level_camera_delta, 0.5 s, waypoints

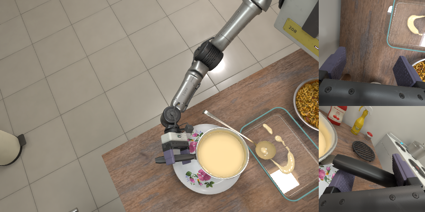R -44 1007 166, 16 3 -99, -66 -74 -13, 75. L 591 894 80, -25 93 -28, -46 14 88, 94. Camera 1178, -11 93 36, 99 11 0

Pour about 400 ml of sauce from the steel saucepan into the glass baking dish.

R596496473500487492497 L500500500500500500500
